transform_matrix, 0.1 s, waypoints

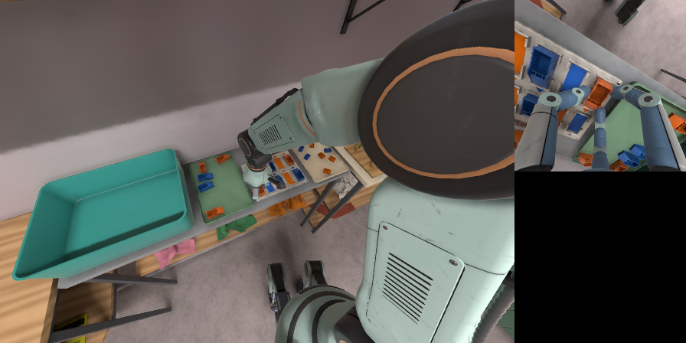R 355 186 30, 1 -1 -100, -33 94 -2, 34, tips 0 -26 148, 21 13 146, -22 12 147. Camera 50 206 592, 56 -3 -83, -6 -100 0
matrix: -0.943 -0.332 0.006 0.355 -0.332 0.943 -0.015 0.186 -0.001 -0.016 -1.000 0.030; gripper: 0.034; thumb: 0.000 -0.026 0.148; index: 0.021 0.013 0.146; middle: -0.022 0.012 0.147

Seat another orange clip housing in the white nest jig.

matrix: -0.942 -0.335 -0.002 0.355 -0.335 0.942 -0.014 0.186 0.006 -0.012 -1.000 0.042; gripper: 0.037; thumb: 0.000 -0.026 0.147; index: 0.023 0.013 0.146; middle: -0.024 0.013 0.146
